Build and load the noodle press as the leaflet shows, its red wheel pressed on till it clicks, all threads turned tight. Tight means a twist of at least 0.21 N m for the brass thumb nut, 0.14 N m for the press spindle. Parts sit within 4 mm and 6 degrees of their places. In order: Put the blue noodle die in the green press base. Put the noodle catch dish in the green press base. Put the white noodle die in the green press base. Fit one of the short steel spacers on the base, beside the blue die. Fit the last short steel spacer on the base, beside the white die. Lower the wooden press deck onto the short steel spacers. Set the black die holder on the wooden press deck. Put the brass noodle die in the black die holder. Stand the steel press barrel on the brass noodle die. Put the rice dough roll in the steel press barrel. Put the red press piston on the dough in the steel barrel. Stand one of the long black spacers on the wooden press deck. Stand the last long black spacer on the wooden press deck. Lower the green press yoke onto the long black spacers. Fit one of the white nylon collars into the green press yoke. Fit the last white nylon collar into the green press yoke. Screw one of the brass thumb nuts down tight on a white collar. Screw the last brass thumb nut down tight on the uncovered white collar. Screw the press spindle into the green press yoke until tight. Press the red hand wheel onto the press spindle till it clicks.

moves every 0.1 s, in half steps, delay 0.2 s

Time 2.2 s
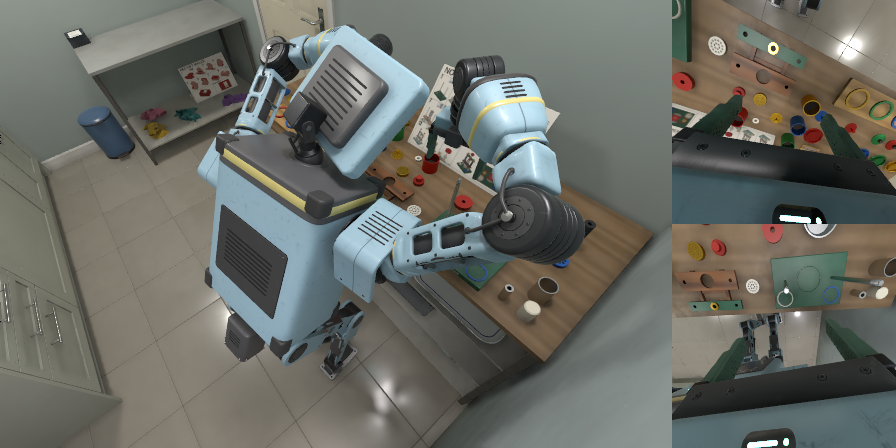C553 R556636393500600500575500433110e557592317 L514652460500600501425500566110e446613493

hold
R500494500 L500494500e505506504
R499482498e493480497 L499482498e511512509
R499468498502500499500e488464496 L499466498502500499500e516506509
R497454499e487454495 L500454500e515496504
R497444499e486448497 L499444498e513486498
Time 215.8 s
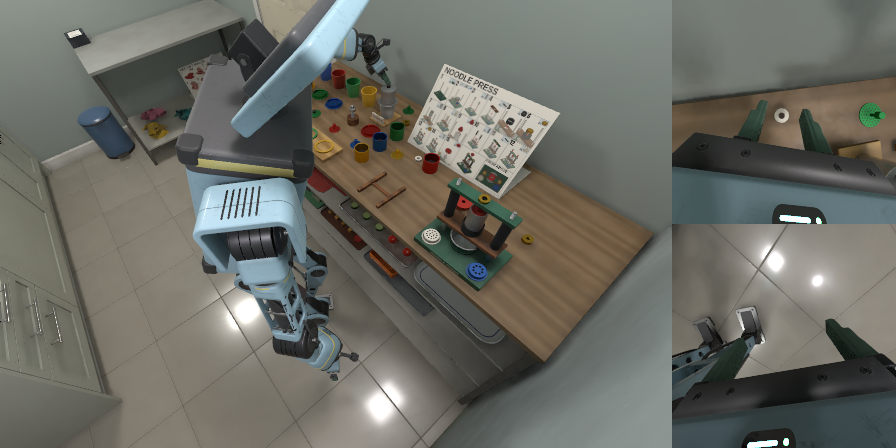C553 R470833330500600500505500400110e455704316 L540699605548586516531500405046e457631548

L501540497
L501538497
L500530500
L502516499
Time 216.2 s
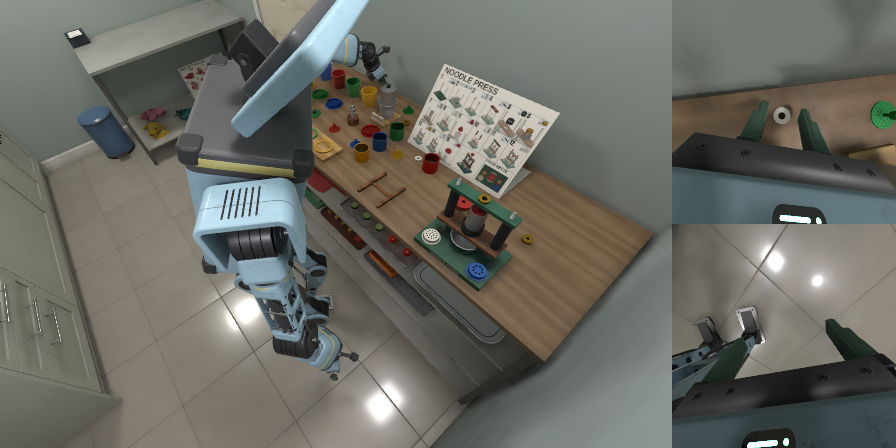C553 R469833331500600500505500400110e455704316 L541707604548587516531500405042e459635548

hold
hold
L500500500500498500497
hold
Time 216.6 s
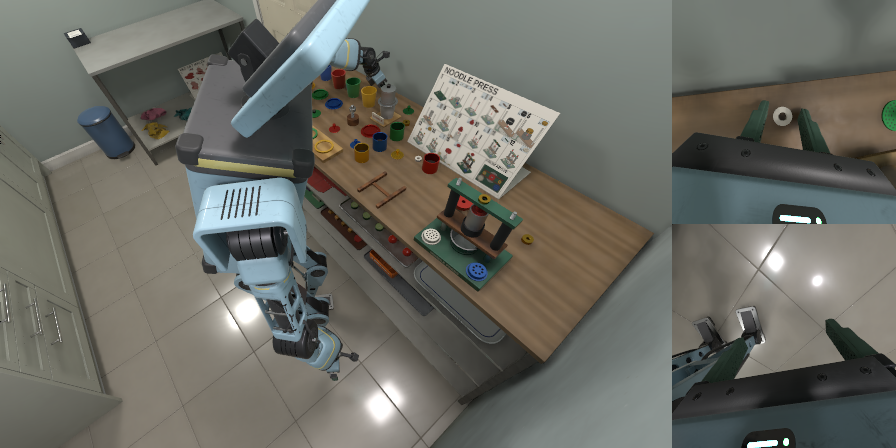C553 R470833331500600500505500400110e455704316 L541711604548586516531500405042e461637547

L500500500500500500497
hold
L498500501500500500497
hold
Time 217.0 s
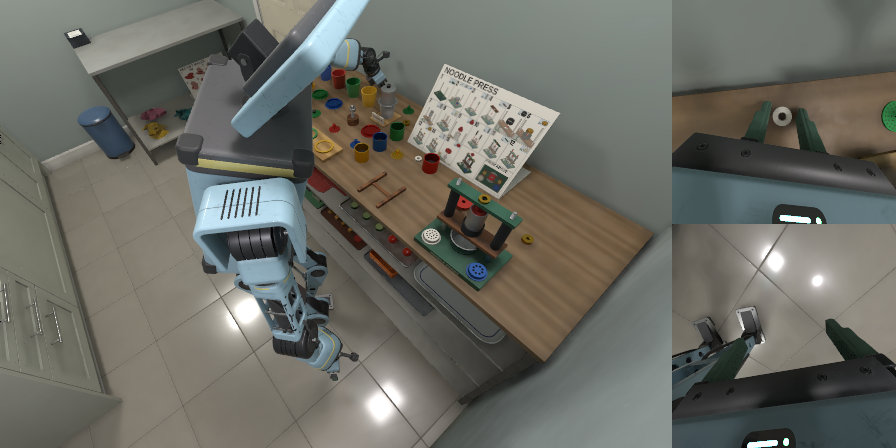C553 R470833330500600500505500400110e455704316 L541711604548586516532500405036e461637547

L500500500500500500497
hold
L500500500500500500497
hold
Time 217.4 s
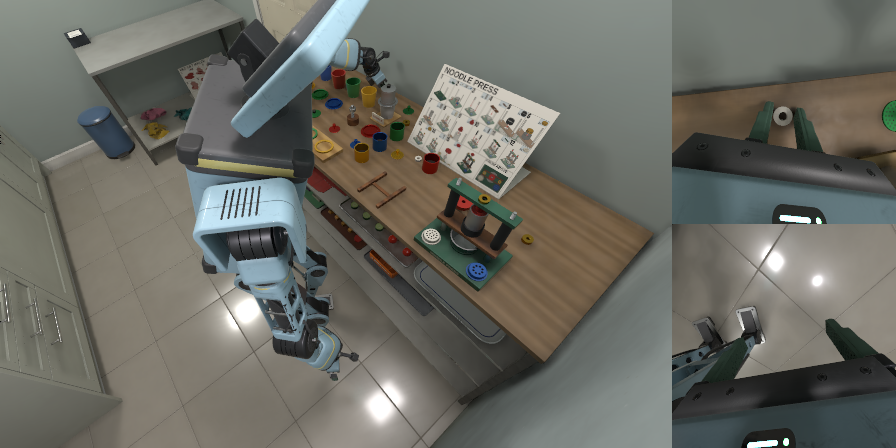C553 R470833331500600500505500400110e455704316 L541711604548586516532500405030e461637547

L500500500500500500497
hold
L500500500500500500497
hold
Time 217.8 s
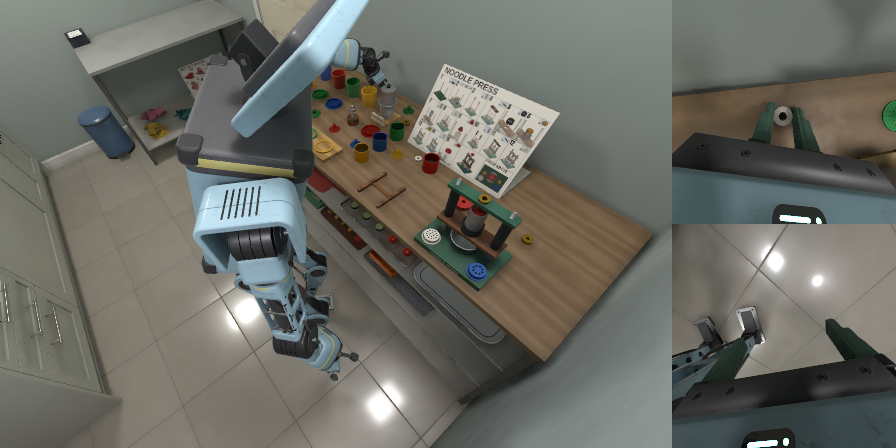C553 R470833331500600500505500400110e455704316 L541711604548586516532500405025e461637547

L500496500
L500472500
L500448500
L499442498
L499452498
L500474500
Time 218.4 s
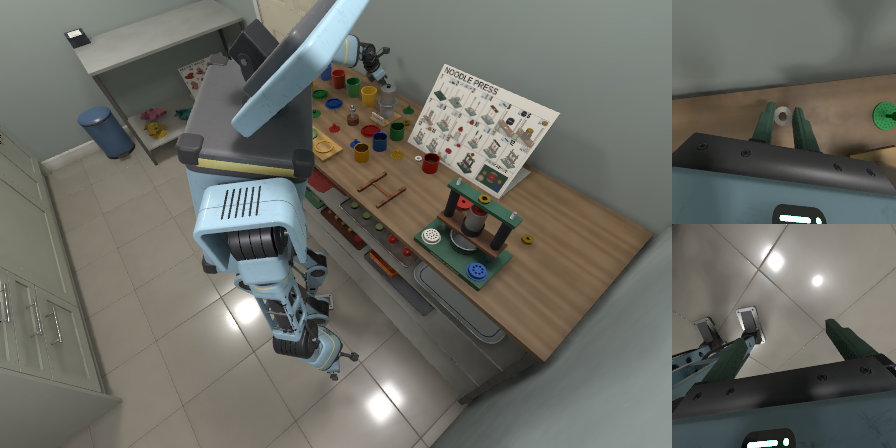C553 R470833331500600500506500400110e455704316 L541705604548586516532500405025e458634548

hold
L502500499
hold
L500494500
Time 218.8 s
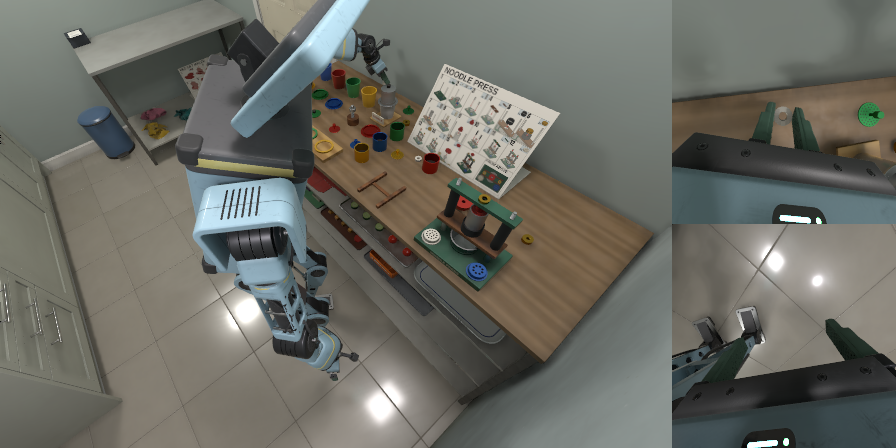C553 R469833330500600500505500400110e455704316 L540699604547586516532500405025e456631549

L501468497500506500500
L503436486500512500500
L505420462500516500500
L509420435500520500500
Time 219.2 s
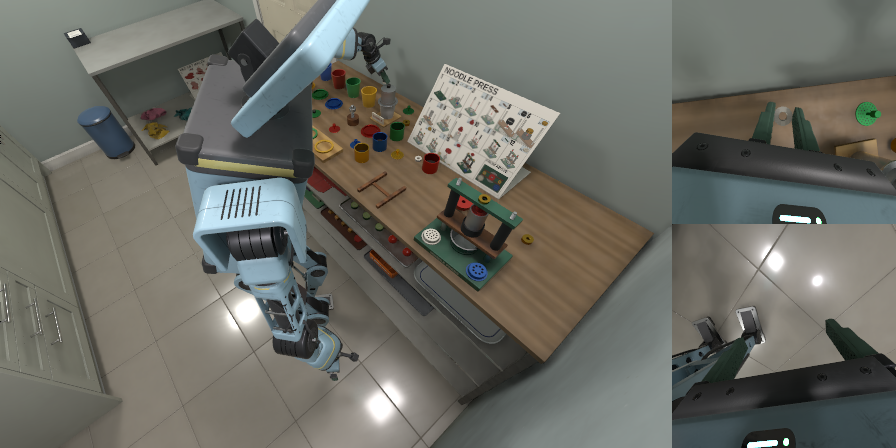C553 R470833331500600500506500400110e455704316 L541696604548586515530500405025e455630549

L512432416500520500500
L514444405500520500500
L516456397500520500500
L516464394498518501500
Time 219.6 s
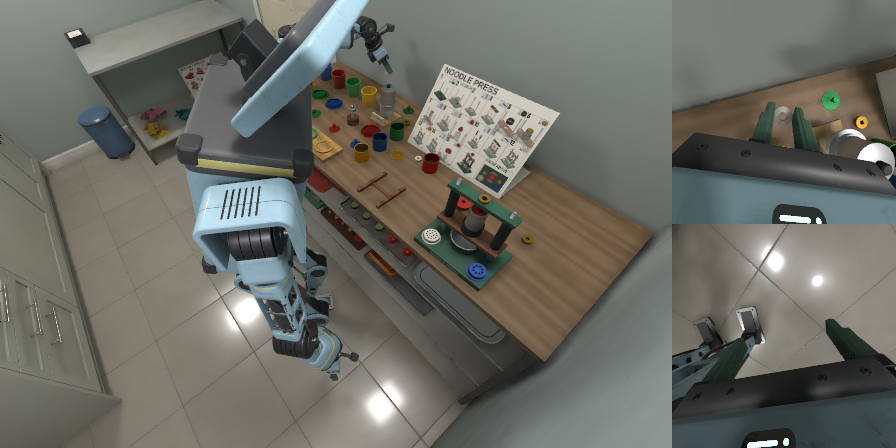C553 R470833330500600500505500400110e455704316 L542679591550586509517501401025e447626550

L515470392497518499500
L514474390499518498500
L515478392500518500500
L516480389498518501500
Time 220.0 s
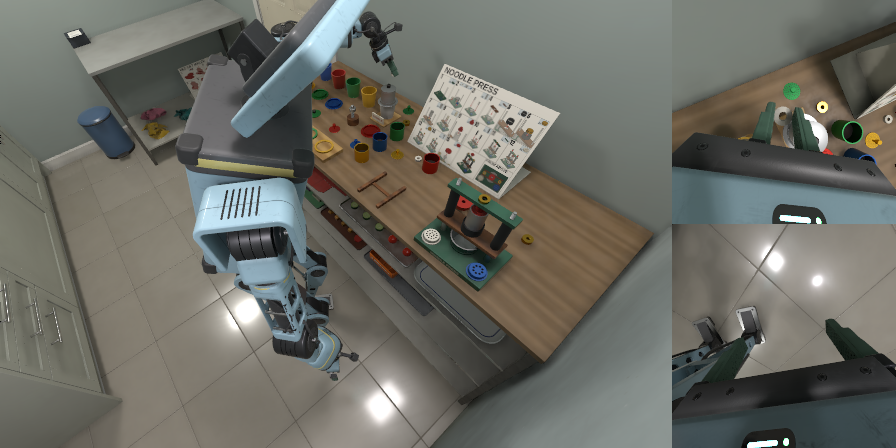C553 R470833331500600500505500400110e455704316 L546670568550586502503501400025e442624550

L517480388498516501500
L516482389498516501500
L517482391499516498500
L516480389499516498500
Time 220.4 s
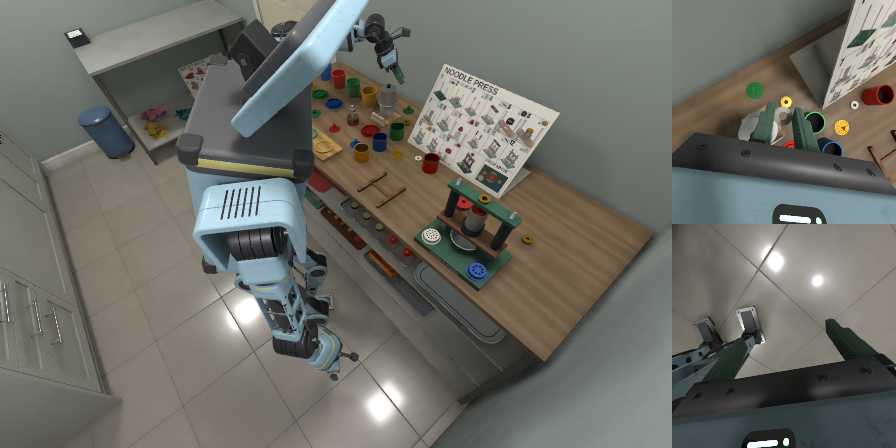C553 R470833331500600500505500400110e455704316 L549665543550586496490501401025e444624550

L516480389500518500500e545498498
L516480389500518500500e551494494
L516478387500518500500
L515482388498516501500
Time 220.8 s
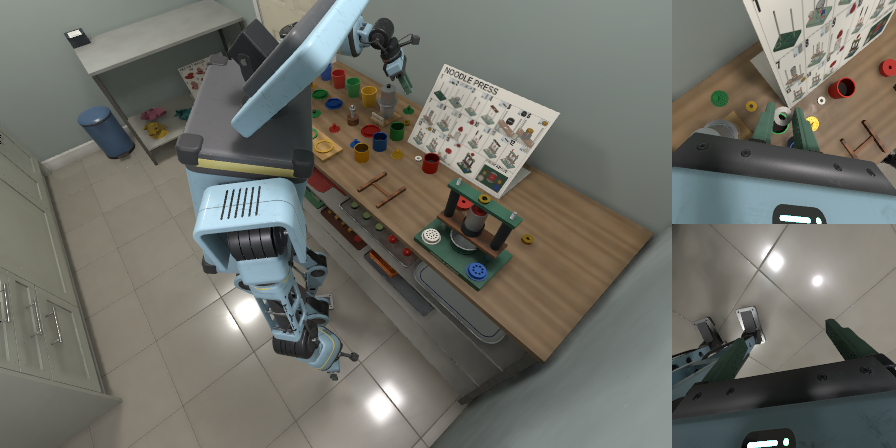C553 R470833331500600500506500400110e455704316 L552661519550586489477501403025e452624549

L514482390498516501500
L514480390500516500500
L516480389499518498500e574488470
L517480388499518498500
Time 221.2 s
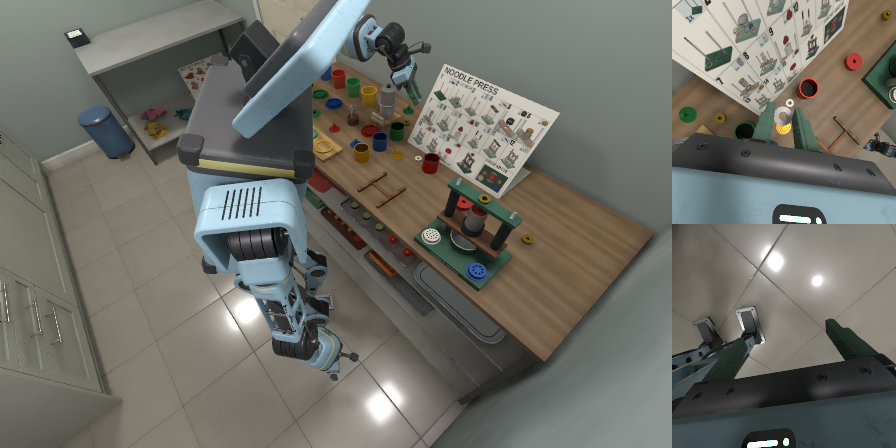C553 R470833330500600500505500400110e455704315 L555657494548586483465501406025e466624546

L516482389500516500500
L514484390498516501500
L514480390497516499500
L514480390500516500500e573484444
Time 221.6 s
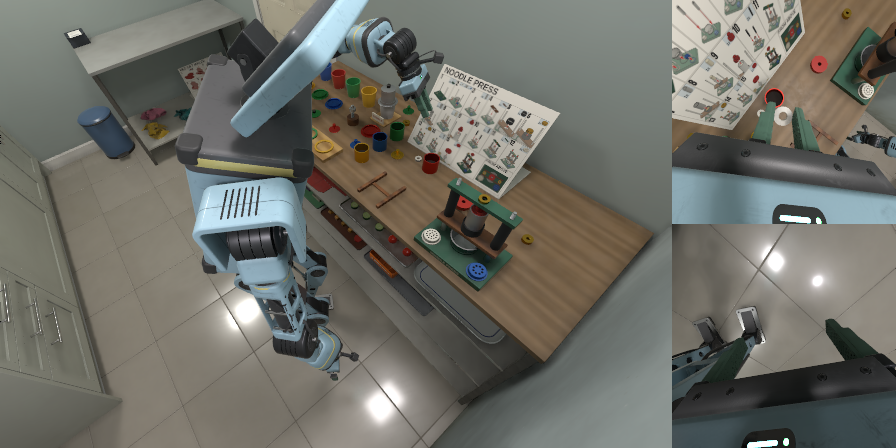C553 R470833331500600500506500400110e455704316 L559653469545586477453501412025e484622539

L514480390500518500500e572480435
L513480389500518500500
L514482390499516498500
L514484390499516498500
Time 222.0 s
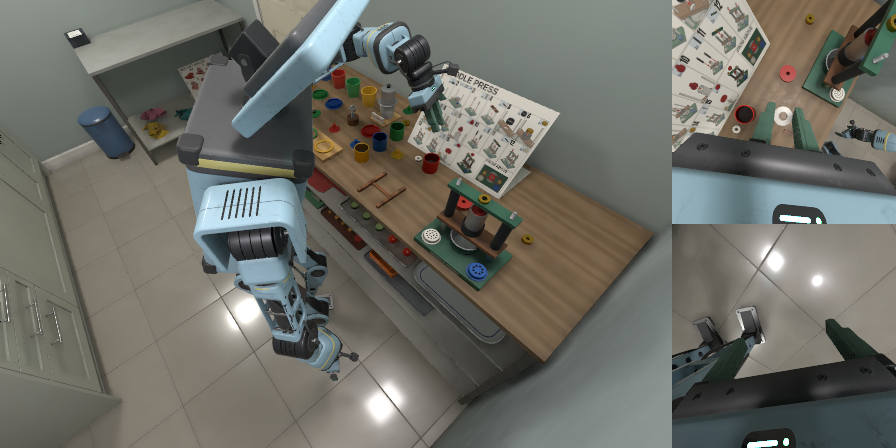C553 R469833330500600500506500400110e455704316 L562648445542586471442500418025e500619526

L514486390499518498500
L515488388499518498500
L515494392500518500500e540488414
L512502402500518500500e532490420
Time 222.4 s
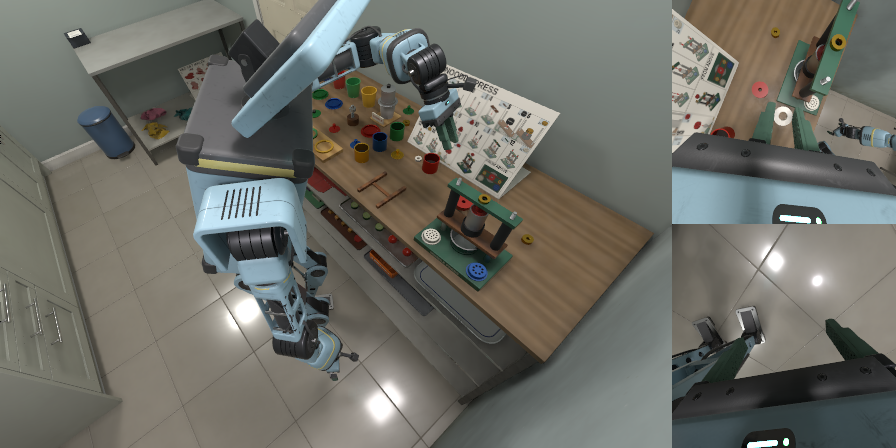C553 R470833331500600500505500400110e455704316 L564645420538586466432501427025e514616508

L508514431499514498500
L504522461499510498500
L503516486
L501506497500502500500
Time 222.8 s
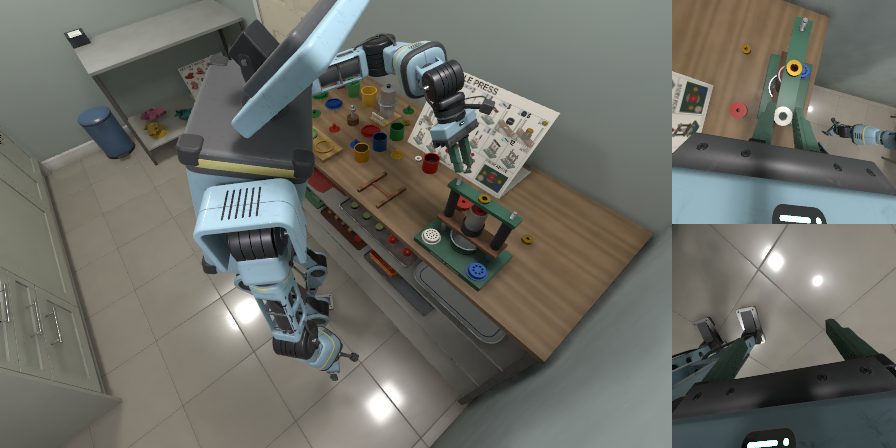C553 R470833330500600500505500400110e455704316 L567645399533586461423501436025e521615491

hold
hold
L498510501499500498500
L498518501
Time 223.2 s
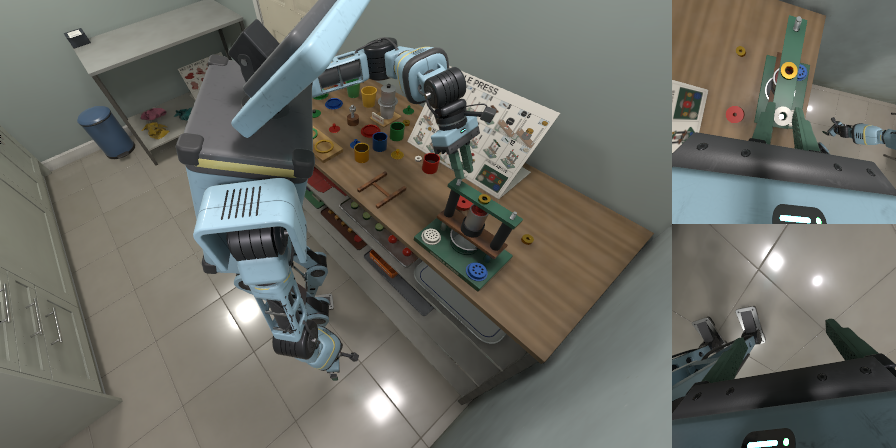C553 R470833331500600500505500400110e455704316 L567647397532586460422501438025e521616489

L498520501
L498518501
L501520502
L500524500
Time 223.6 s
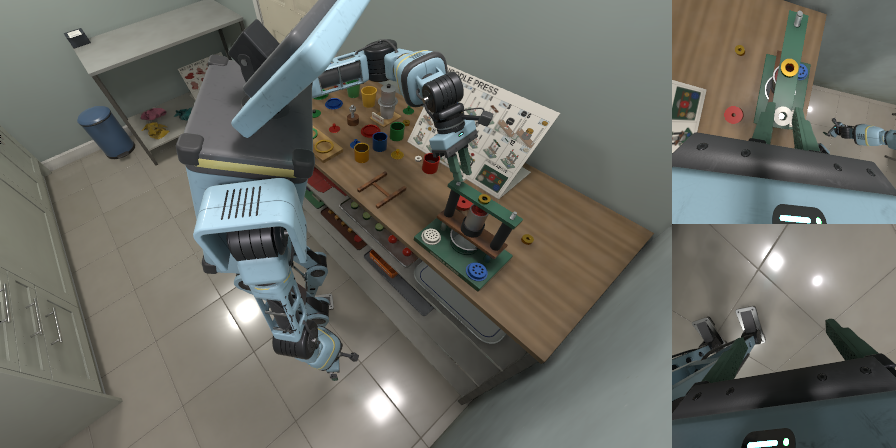C553 R470833331500600500505500400110e455704316 L567650397533585460422501438025e521618490

L500522500
L500518500
L500510500
hold
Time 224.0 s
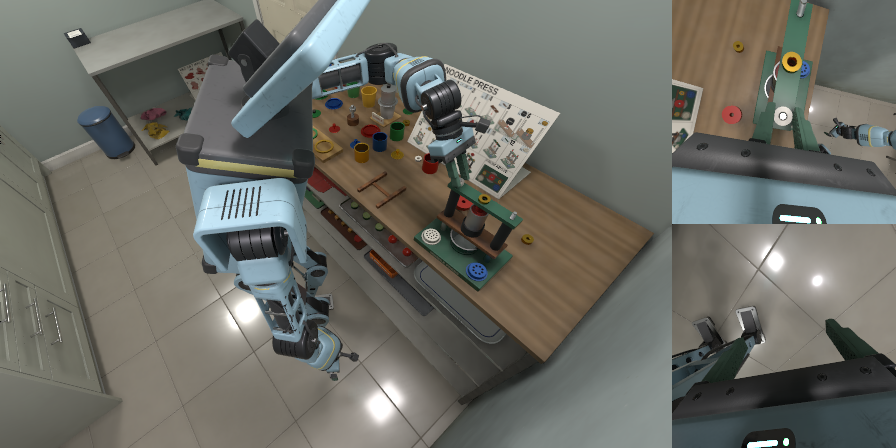C553 R470833331500600500505500400110e455704316 L567655398533586460422501438025e521621491

hold
L500504500498500501513
hold
hold
hold
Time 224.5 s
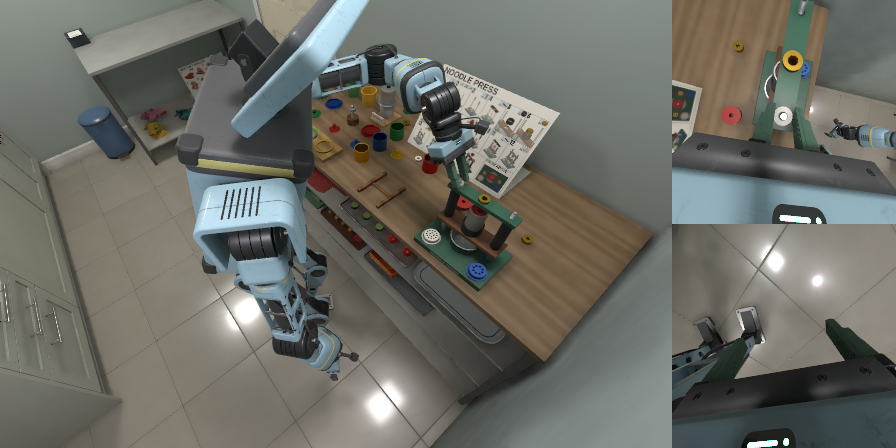C553 R469833331500600500505500400110e455704316 L567656398533585459422501438027e521621491

L496490508503500501500
L489470522504498502500
L476476546506494505500
L461510573508492509500
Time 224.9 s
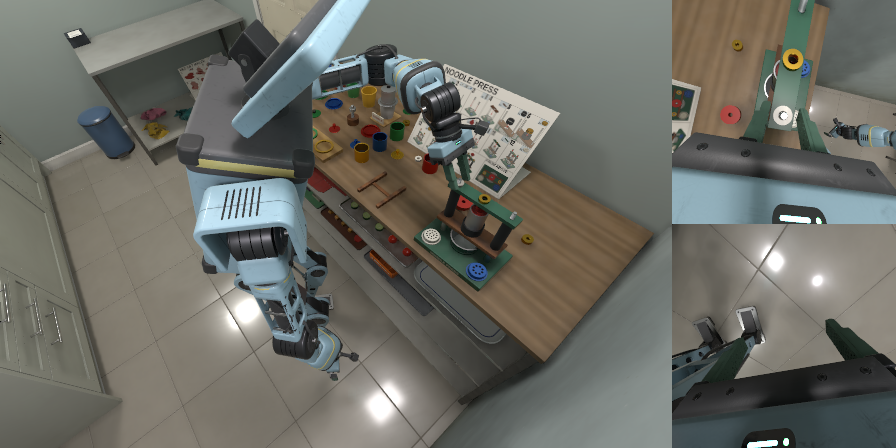C553 R470833331500600500505500400110e455704316 L567656398533586460422501438038e521621491

L453536591510492510500
L451544595511490512500
L451544595512490511500
L454544595512490511500e457508568
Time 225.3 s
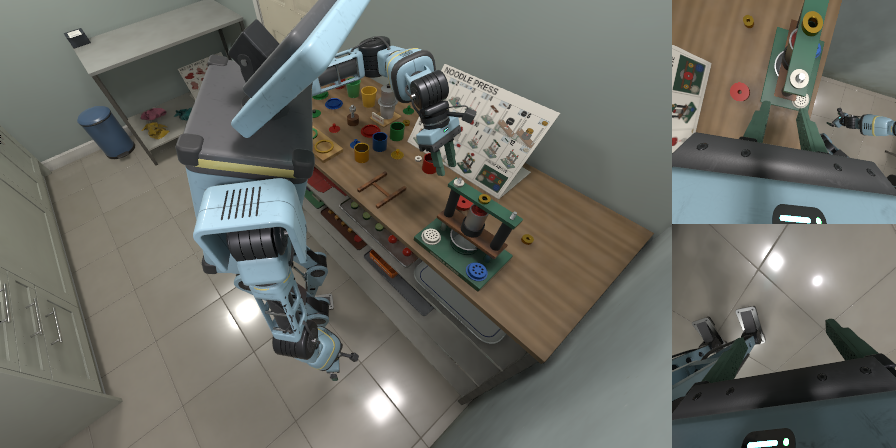C553 R469833331500600500505500400110e455704316 L559656413530589466425500434038e517620503

L462546597512490514500e455506565
L472546600512490514500
L483548599512490514500
L495550601512490514500
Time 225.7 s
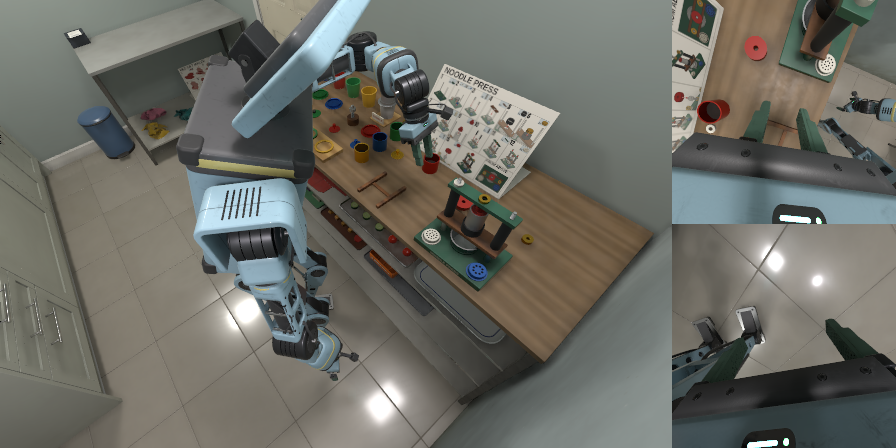C553 R469833330500600500505500400110e455704315 L550666434524594477431500428038e507623518

L508550599512490514500
L521550597512490514500
L532552595511488512500
L538552590511488512500e490508507
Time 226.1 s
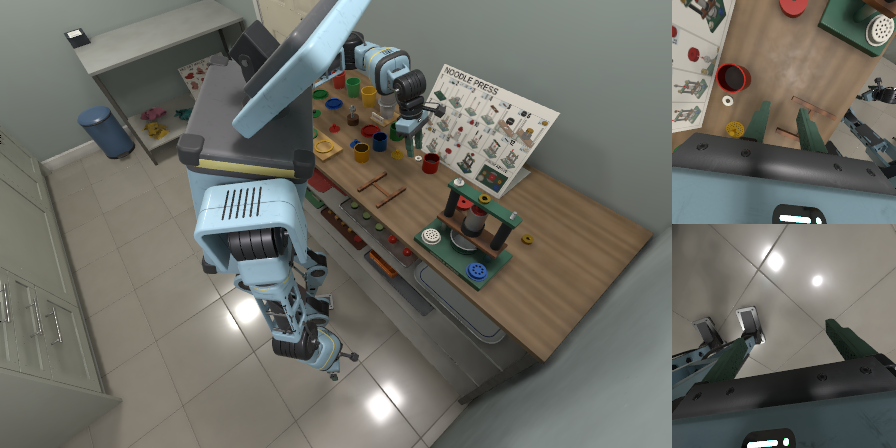C553 R470833330500600500505500400110e455704315 L548677456516598487436500423038e498627529

L539556585511490512500
L538560576509492513500
L528560558508492512500
L517550535507492507500
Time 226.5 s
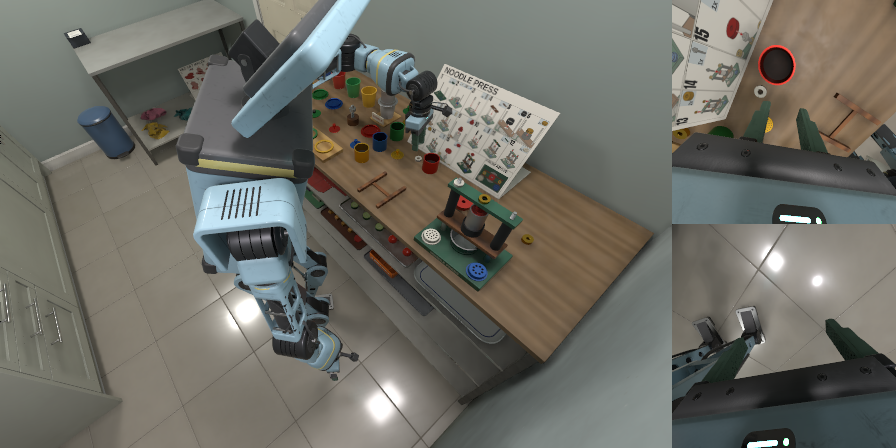C553 R470833331500600500506500400110e455704316 L556689477507600495443500418038e495629531

L506534515505496504500
L501516504
hold
hold
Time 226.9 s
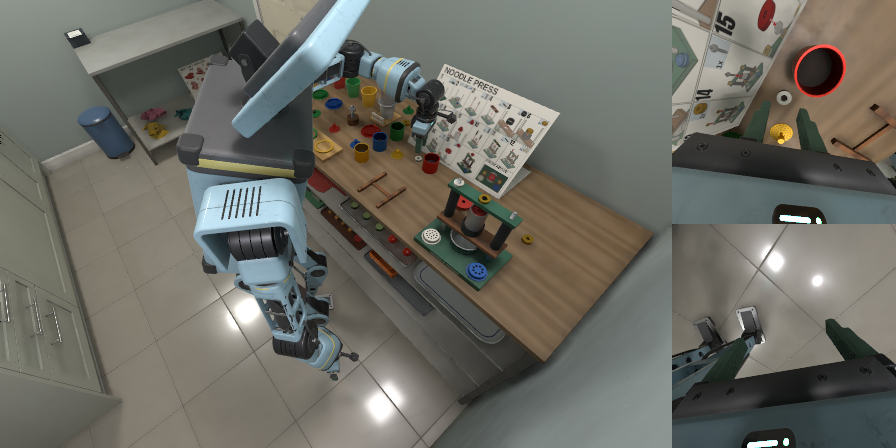C553 R470833331500600500506500400110e455704316 L560700485500600500447500415038e497633528

L501524497500498500504
L501550497
L499558498
L501548497501500497500
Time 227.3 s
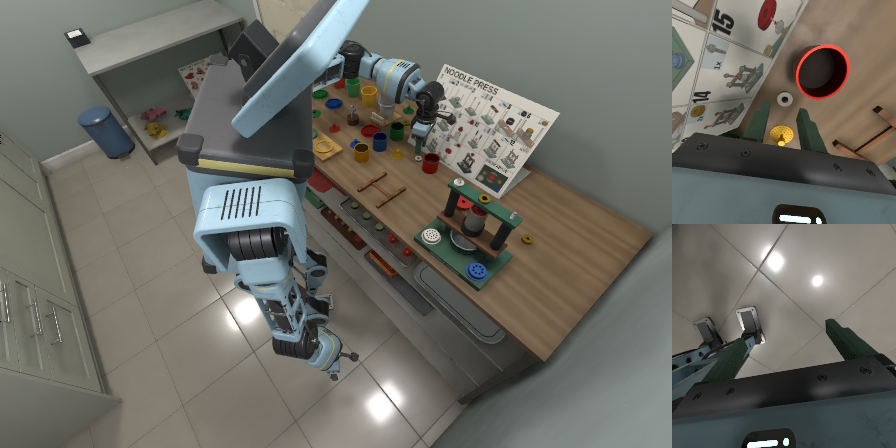C553 R470833330500600500505500400110e455704316 L561702485500600501448501415040e497634528

L500528500
hold
hold
hold
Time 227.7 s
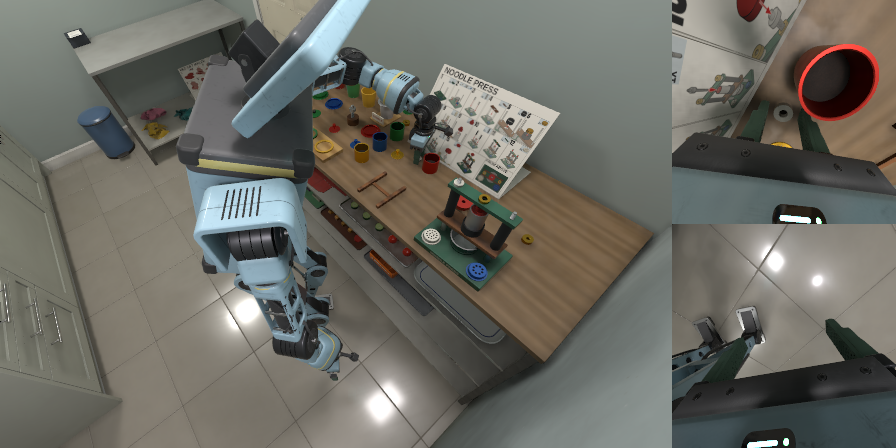C553 R470833331500600500505500400110e455704316 L561712485501600501448501415042e498639527

L500500500500500500497
hold
hold
L500500500500500500497
hold
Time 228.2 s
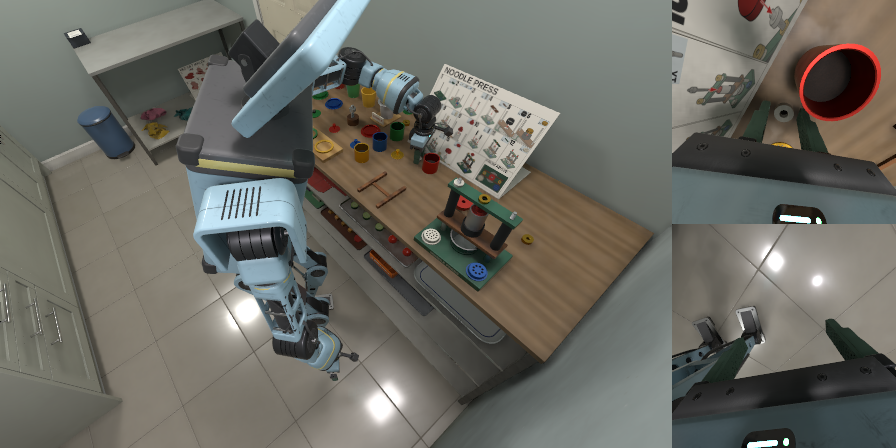C553 R470833330500600500505500400110e455704316 L561712485501600501448501415039e498639527

L500500500500500500497
hold
L500500500500500500497
hold
